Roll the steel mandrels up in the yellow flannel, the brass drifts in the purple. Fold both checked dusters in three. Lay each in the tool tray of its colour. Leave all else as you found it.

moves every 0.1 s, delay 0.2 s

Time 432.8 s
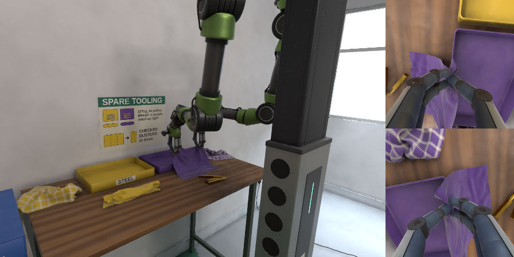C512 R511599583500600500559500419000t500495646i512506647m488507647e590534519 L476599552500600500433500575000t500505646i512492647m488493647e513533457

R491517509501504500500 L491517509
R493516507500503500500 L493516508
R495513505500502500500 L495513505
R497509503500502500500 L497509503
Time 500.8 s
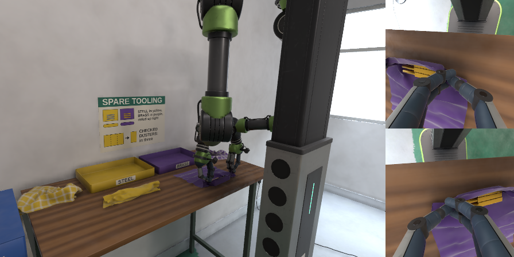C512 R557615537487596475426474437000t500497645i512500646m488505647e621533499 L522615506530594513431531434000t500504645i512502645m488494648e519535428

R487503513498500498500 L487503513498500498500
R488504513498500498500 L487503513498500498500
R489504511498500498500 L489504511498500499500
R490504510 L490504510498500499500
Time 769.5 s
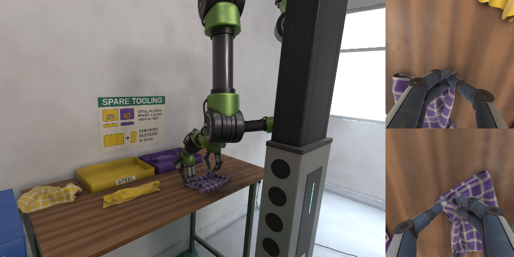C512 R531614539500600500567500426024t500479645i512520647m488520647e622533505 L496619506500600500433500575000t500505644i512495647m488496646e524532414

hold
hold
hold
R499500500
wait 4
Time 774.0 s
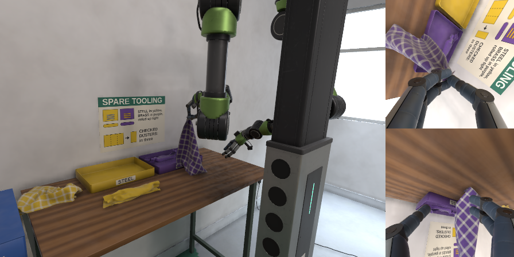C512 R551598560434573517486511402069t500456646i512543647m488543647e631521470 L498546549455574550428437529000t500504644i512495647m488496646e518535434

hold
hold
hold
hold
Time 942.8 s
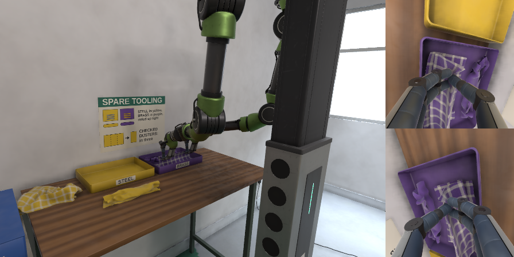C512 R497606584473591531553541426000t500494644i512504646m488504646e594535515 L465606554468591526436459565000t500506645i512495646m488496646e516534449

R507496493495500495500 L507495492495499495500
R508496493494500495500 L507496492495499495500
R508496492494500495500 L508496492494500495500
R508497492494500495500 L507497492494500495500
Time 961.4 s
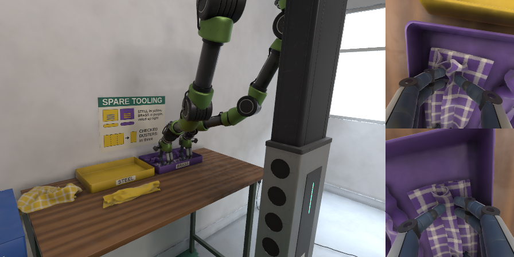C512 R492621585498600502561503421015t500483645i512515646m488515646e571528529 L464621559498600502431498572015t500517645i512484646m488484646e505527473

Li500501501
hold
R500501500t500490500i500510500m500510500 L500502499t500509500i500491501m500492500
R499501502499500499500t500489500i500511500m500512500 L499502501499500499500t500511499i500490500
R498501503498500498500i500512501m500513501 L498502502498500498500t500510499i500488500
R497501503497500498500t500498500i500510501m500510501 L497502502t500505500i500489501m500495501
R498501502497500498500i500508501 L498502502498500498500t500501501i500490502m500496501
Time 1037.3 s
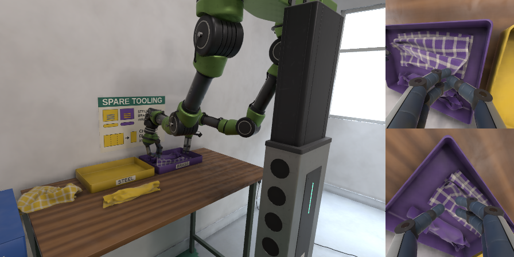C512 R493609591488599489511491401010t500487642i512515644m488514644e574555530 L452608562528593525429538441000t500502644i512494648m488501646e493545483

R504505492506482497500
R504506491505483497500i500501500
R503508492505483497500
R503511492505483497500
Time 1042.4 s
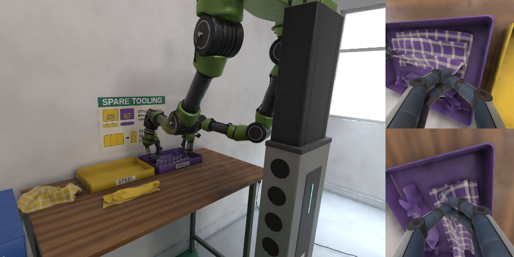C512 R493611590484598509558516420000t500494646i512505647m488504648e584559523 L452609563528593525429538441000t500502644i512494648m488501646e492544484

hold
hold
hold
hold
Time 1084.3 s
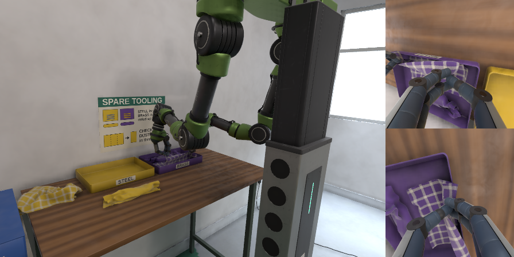C512 R501605578498600498558500419000t500497644i512499646m488505647e586560520 L466599546528593525429537441000t500502644i512494648m488501646e503555467

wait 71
R499501501501500501500 L499501502
R497502503501500502500 L496504505
R495505505502500503500 L493507508
R494507507503500504500 L490510510
R493508508505500504500 L489512512499500501500
R492509508505500504500 L489514513499500502500
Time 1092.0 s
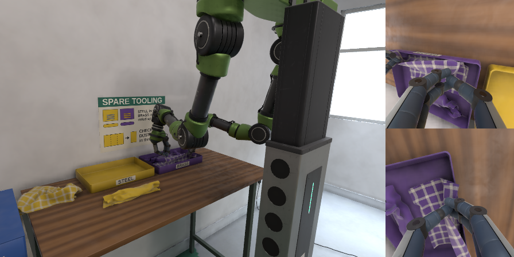C512 R499606579495600499558502419000t500497644i512499646m488505647e586559520 L464601548528593525429537441000t500502644i512494648m488501646e502554470

R492509508505500504500 L489515512498500503500
R492509508505500505500 L489515512497500504500
R492510509504500504500 L489515512497500504500
R492510509504500504500 L490514513497500504500
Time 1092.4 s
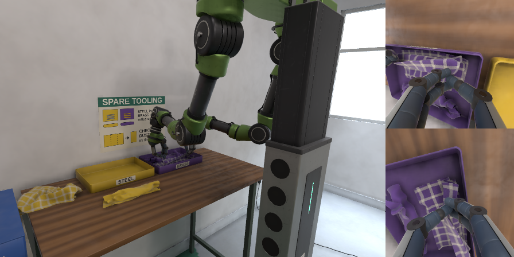C512 R497609582491599505558509419000t500497644i512499646m488505647e586559520 L460606553526594523428535440000t500502644i512494648m488501646e499551474

R493509508504500504500 L491513512497500504500
R494508507 L492511510497500504500
R496506505503500502500 L494508507497500504500
R497504503502500502500 L495505505
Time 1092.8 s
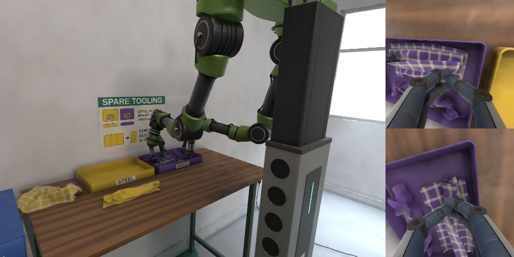C512 R494613585487599509558515420000t500497644i512499646m488505647e585559520 L457611557522596519426529439000t500502644i512494648m488501646e497548480

R498502501 L497503503499500502500
hold
hold
hold
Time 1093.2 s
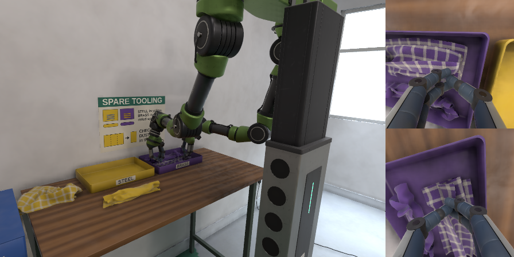C512 R493614586485598511557517420000t500497644i512499646m488505647e585559521 L455612558520596518426526438000t500502644i512494648m488501646e496546482

hold
R500502500499500498500t500520488i500485491m500481490
R500504501497500497500t500507495i500497496m500493495
R499506501496500496500t500492500i500511500m500506499
R499505501495500496500t500487502i500514501m500510500
R499502500495500496500t500486502i500513501m500511500
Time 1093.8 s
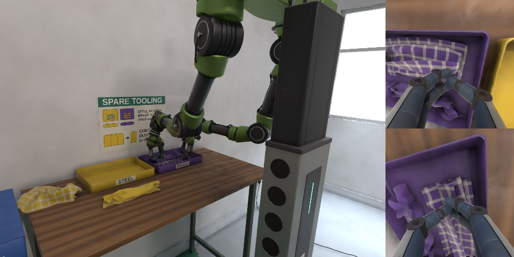C512 R493615586487599509558515420000t500497644i512501645m488505647e583559522 L455612559519597518426526438000t500502644i512494648m488501646e496546482

R500497500495500496500t500492501i500508501m500507500
R500491499496499496500
R502487499496500496500
R501488498497500497500t500501500
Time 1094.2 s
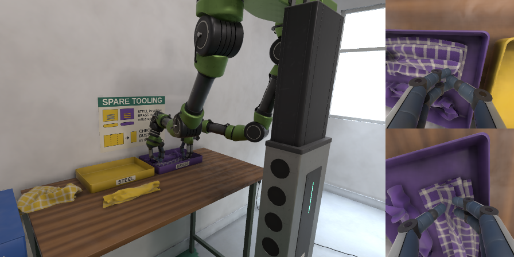C512 R493615587492600503558508419014t500483645i512514646m488515646e580558524 L455613559519597518426526438000t500502644i512494648m488501646e496546482

R501492499m500499500
hold
hold
L501499499
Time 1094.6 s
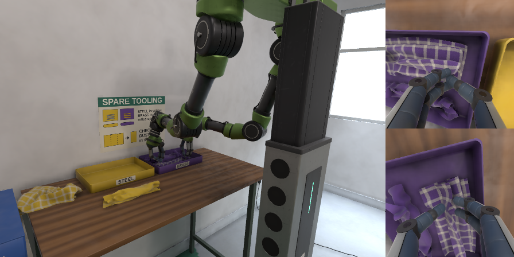C512 R493612586495600500558503419014t500484645i512515646m488515646e579557525 L455613558519597518426526438000t500502644i512494648m488501646e497546482

hold
R499498497499500500500t500504500i500496500m500496500
R497495493497500501500
R493492487495500501500t500504500i500496500
R489490481492500502500t500504500i500496500m500496500
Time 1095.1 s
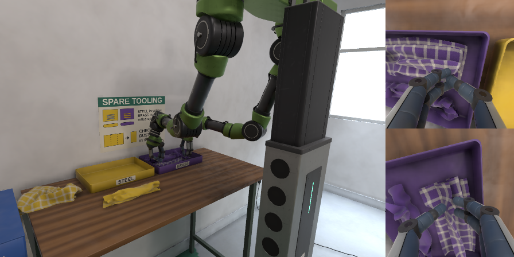C512 R493612586495600499558502419008t500487645i512512646m488512646e579557525 L455612558519597518426526438000t500502644i512494648m488501646e497547482

R485490476491500502500t500504500i500496500m500496500
R482492473490500503500t500504500i500496500
R481495472490500503500t500504500i500495500m500496500
R480498471490500503500t500504500m500496500
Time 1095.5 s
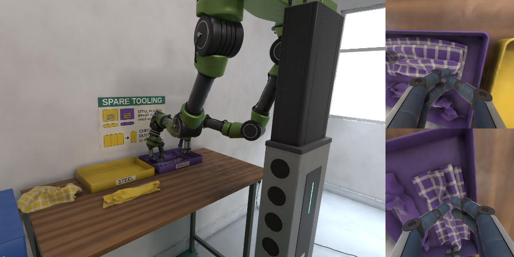C512 R488609579492599490558497419000t500491645i512508646m488508646e577557525 L455612558519597518426526438000t500502644i512494648m488501646e497547482

R480500471490500503500t500503499i500498499m500498499
R480501471491500504500t500510495i500492496m500492497
R480502472491501504500t500518489i500485492m500486493
R479503473492501503500t500519489i500484493m500485493
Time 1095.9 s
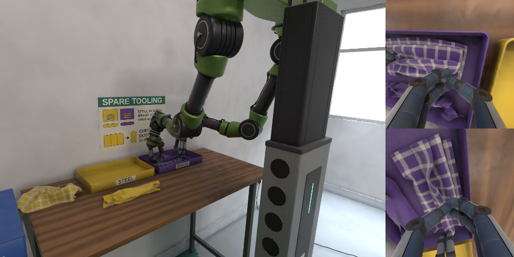C512 R480609569488597479559489420000t500496644i512504645m488504645e574556526 L455612558519597518426526438000t500502644i512494648m488501646e497547482

R480508476493501503500t500512494i500490496m500491496
R481515479495500502500t500505499i500496499m500496499
R484521485496500502500t500498501i500501500m500502501
R488523492i500501500
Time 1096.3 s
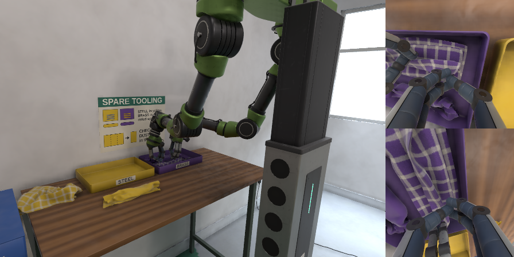C512 R474611562486595472558486420000t500497644i512503646m488503645e571555526 L455612558519597518426526438000t500502644i512494648m488501646e497547482

R493522498
R497517500
R499511501t500504498i500496498m500496498
Rt500513493i500489495m500489495
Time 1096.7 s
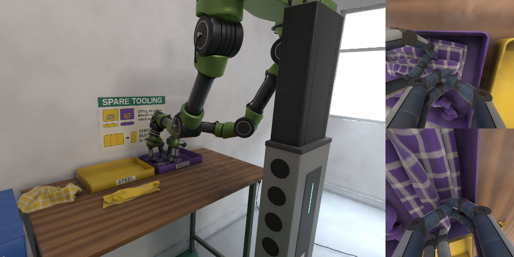C512 R471618561485594470558484420000t500496644i512504646m488505646e568554526 L455613558519597518426526438000t500502644i512494648m488501646e497547482

Rt500521487i500483491m500483491
Rt500521488i500483491m500483491
R501500499
Rm500485492
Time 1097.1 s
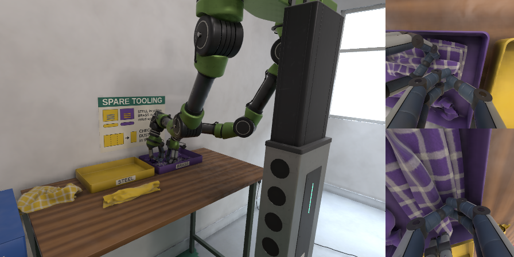C512 R471620561484594470558485420000t500500642i512502645m488502645e568553527 L455612558519596518426526438000t500502644i512494648m488501646e497547482

Rt500517489
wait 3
L499500502500500501500
L496500504500500502500
L493501508501500504500
L491503510501500505500
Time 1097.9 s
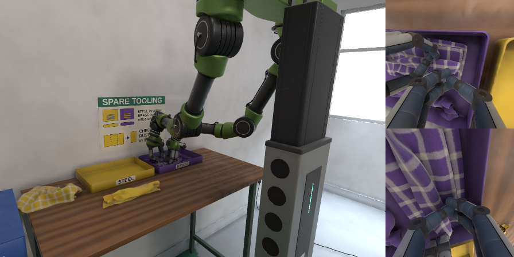C512 R471620561484594470558485420000t500500642i512502645m488502645e568553526 L455613559519597518426526438000t500502644i512494648m488501646e496546483

L490505512501500506500
L489506513500500506500
L490508513500500507500
L490509512500499507500
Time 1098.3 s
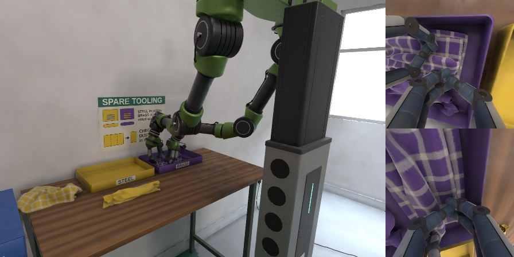C512 R471620561484594470558485420000t500500642i512502645m488502645e568553526 L451614563513597518424522439000t500502644i512494648m488501646e495544486

L492510510499499506500
L494509508499499505500
L496507506499500504500
Rt500512493i500489495m500489495 L498506503499500504500
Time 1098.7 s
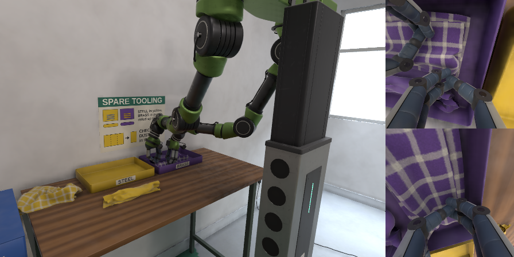C512 R471620561484594470558485420000t500500642i512502645m488502645e568553526 L448618567507598518423516438000t500502644i512494648m488501646e494540491

Rt500506496i500494497m500494497
Rt500499500i500499500m500499500 L501501500
Rt500496501i500502501m500502501
Rm500502501
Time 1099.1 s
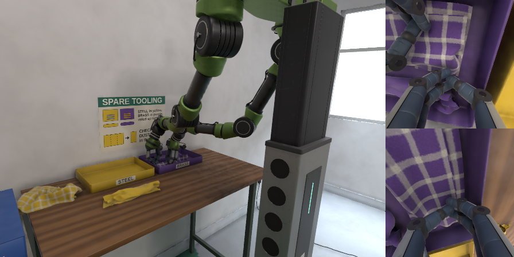C512 R471620561484594470558485420000t500498643i512503646m488503645e568553526 L448619568504599517423513438000t500502644i512494648m488501646e494538493

Ri500501500m500502500
hold
L500498499
L499497500501500500500
L498496501502500501500
L497496501502500502500
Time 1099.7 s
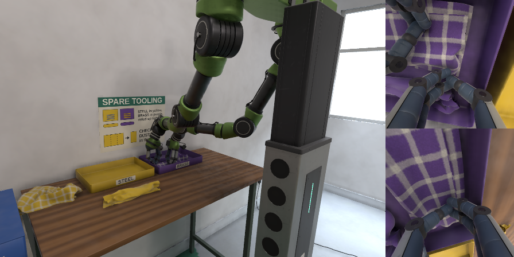C512 R471620561484594470558485420000t500496643i512504646m488505646e568553526 L447619568503598517423513438000t500502644i512494648m488501646e494538493

L496497501502500502500
L497498501502500502500
L498499502501500502500
Rt500508496i500494497m500493497 L499501501501500502500
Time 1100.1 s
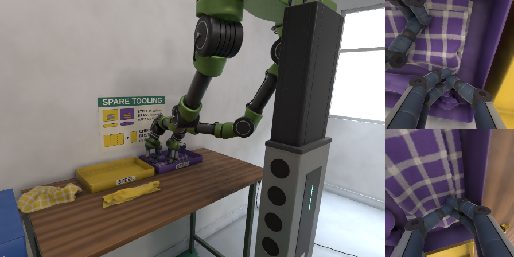C512 R471620561484594470558485420000t500496643i512504646m488505646e568553526 L446618569502598519423513438000t500502644i512494648m488501646e494539493

Rt500516491i500487493m500486493 L500503501500500502500
Rt500520488i500484491m500483491 L501503500500500502500
Rt500518489i500484492 L501502500
Rm500485492
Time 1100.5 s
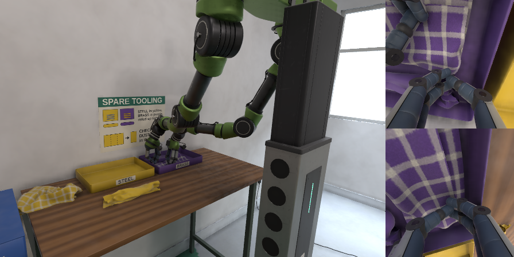C512 R471620561484594470558485420000t500500641i512502645m488502645e568553526 L446619569500598519422512438000t500502644i512494648m488501646e494538493

Ri500485492
Rt500517490i500485492m500485492
L501499499
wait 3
R501492500
R502484502501500500500
R508476509503500499500
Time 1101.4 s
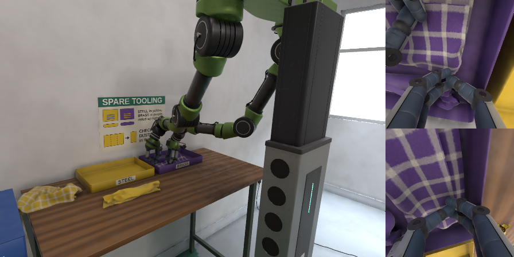C512 R471620561484594470558485420000t500501642i512501645m488502645e568554526 L446620569499598520422512438000t500502644i512494648m488501646e494538493

R516474517506500499500
R523478526508499498500
R528485531510499498500
R531492533510499497500t500515492i500486493m500487493
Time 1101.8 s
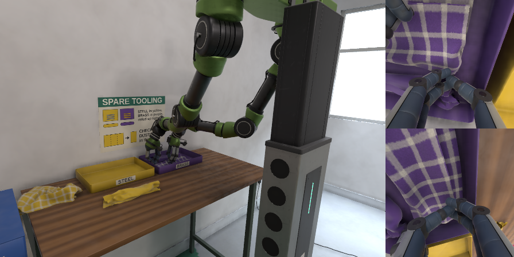C512 R475613565485596475558488420000t500501642i512501645m488502645e571555526 L446620569499598520422512438000t500502644i512494648m488501646e494538493

R531495533509500498500t500508495i500492496m500492496
R532498533509500497500t500502499i500496499m500497499
R532498533508500497500t500496502i500501501m500502501
R530499531507500497500i500502501m500502501
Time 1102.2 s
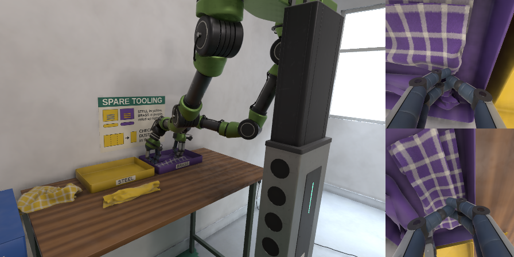C512 R483611575488598484559494419000t500500642i512502645m488503645e576556526 L446620569499598520422512438000t500502644i512494648m488501646e494538493

R527499527506500497500t500497501
R521499521
R516499515503500499500
R510500509502500499500
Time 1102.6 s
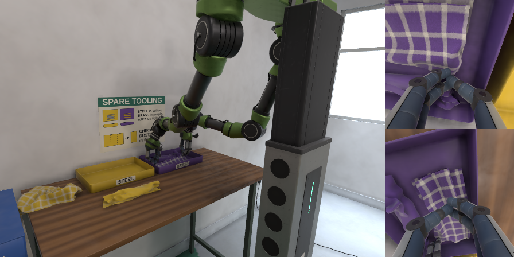C512 R493610585491599491558498419000t500497643i512504646m488505646e579557526 L446620569499598520422512438000t500502644i512494648m488501646e494538493

Ri500501500
hold
hold
hold
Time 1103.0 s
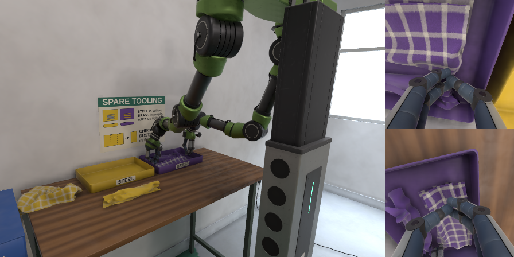C512 R496611588492599493558499419000t500497643i512504646m488505646e580558526 L446620569499598520422512438000t500502644i512494648m488501646e494538493

L502499500500499501500t500481489i500520489m500514492
Ri500501500 L502498501499499502500t500494496i500509494m500502497
Rt500498500 L503496502498499502500t500509501i500495498m500488501
L502495502498500502500t500515502i500490499m500487501
L502493501t500516502i500489500m500486502
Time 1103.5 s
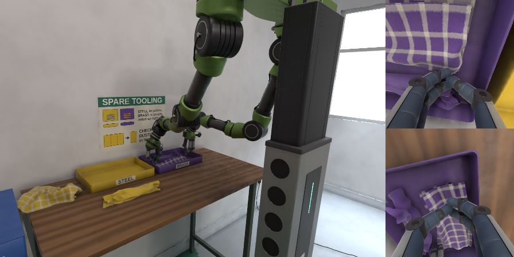C512 R496611588492599493558499419000t500497643i512504646m488505646e580558526 L446619570497598519423510437000t500504644i512494647m488498645e495538494

Rt500498501 L501491501t500509501i500493501m500491501
L501487500501500499500t500503500
L501483499502500497500
L503480497503501496500t500499500
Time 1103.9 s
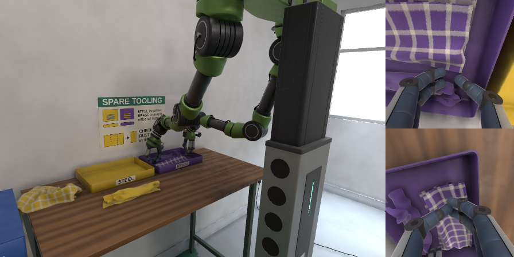C512 R496611588492599493558499419000t500496643i512504646m488505646e580558526 L446617571497598518422509437016t500518646i512484647m488485647e495537495

L504479496503501495500
L504485496502501496500
L503491497
hold
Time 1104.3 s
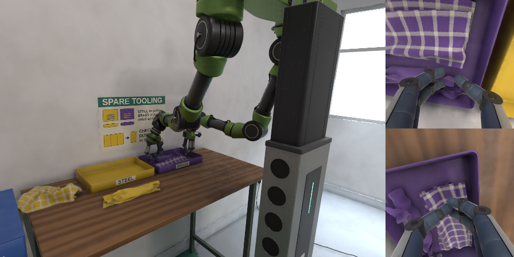C512 R496611588492599493558499419000t500496643i512504646m488505646e580558526 L447611570501598521422514438016t500517645i512484647m488484647e495540491

hold
hold
R500499500 L503499499500503499500t500496500i500505500m500505500
R500499500500500501500t500494501i500505501m500504500 L505498499500506499500t500495500i500506500
R499499501t500487502i500512502m500510501 L509497499500511499500t500495500i500506500m500506500
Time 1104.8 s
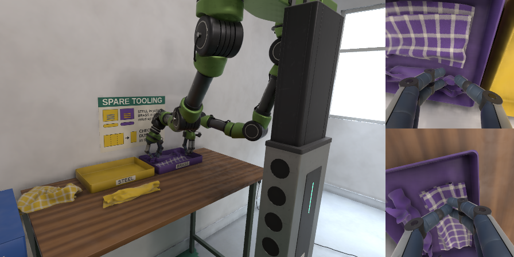C512 R496611588492599493558499419000t500496643i512504646m488505646e580558526 L448610570502598521423515439016t500517645i512484647m488484647e495541491

R499499502499500502500t500483502i500516501m500514501 L511497500501515499500t500495500i500506500m500506500
R498499502 L514496500501517498500t500495500i500506500m500506500
R498499502499500502500 L514496500502518498500t500495500i500506500m500506500
R498499502t500498500i500502500 L515497500501518498500t500498499i500503499m500503499
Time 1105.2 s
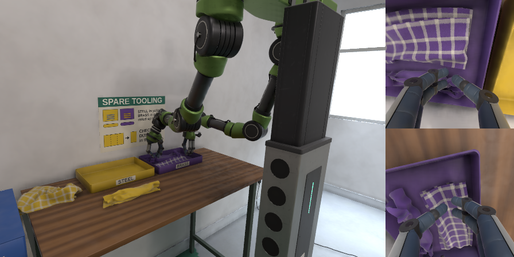C512 R495611589491599492559499419016t500482645i512516647m488515647e580557527 L450610570506598520416516448002t500510646i512491647m488491647e497543488

R498499503499500502500 L515497500502518499500t500490495i500509496m500509496
R498498503t500501500 L515497501502518499500t500482490i500515492m500515492
R498498503499500502500 L515498501502518499500t500477486i500519490m500518490
R498498502 L515498502502518499500t500485492i500513494m500513494
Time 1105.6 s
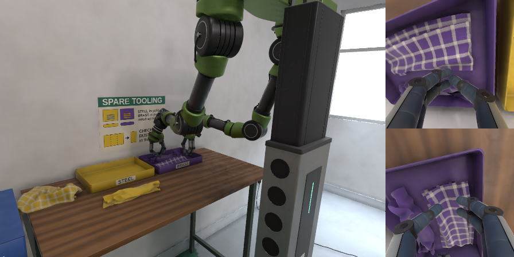C512 R494611590489599491559499419024t500478645i512520647m488519647e580557527 L456609570513597520407519468000t500504643i512498645m488498645e499545485

R498499502500500502500t500501500i500499499 L515498502502518499500t500492497i500507497m500507497
R498499502500500502500 L516499502503518499500t500499500i500502500m500502500
R498499503499500502500 L516498502503518499500t500502501i500499500m500499500
R498499503499500502500 L516499502503518499500m500499500
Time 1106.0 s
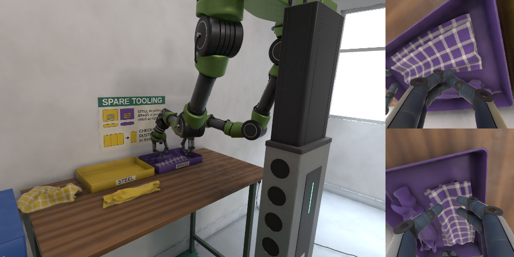C512 R494610591487599491559500419023t500479645i512519647m488519647e579557528 L460608571517597519403520485000t500503643i512498646m488498645e501547483

R498499503499500502500 L516499503504518499500
R498499502 L515500504504519499500
R498499502500500502500 L516500504505521500500
R498498502500500502500 L516500504506522500500
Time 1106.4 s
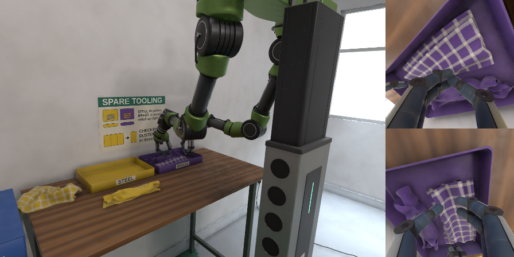C512 R493610592485598490559500419022t500480645i512519646m488519647e579557529 L465608572522596518402521506000t500505644i512497646m488496646e502549480

R498499502499500502500 L516500505507523500500
R498499502499500502500 L516499506507523499500
R498499503499500502500 L517501506507523499500m500501500
R498499503 L517501506507522499500
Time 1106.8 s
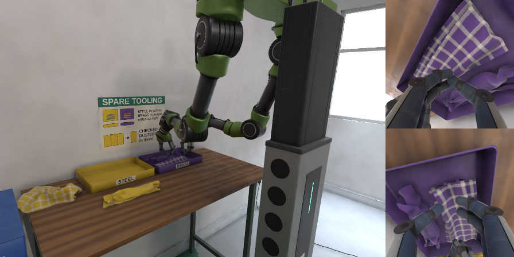C512 R492610593483598489559501419022t500480645i512519646m488519647e579556529 L470608574527595518407520530000t500505644i512497646m488496646e503551477

R498499503499500502500 L517501506507521500500
R497499502 L517501506506519500500
R498499502499500502500 L517501505506517500500
R498498502 L517502505505514500500
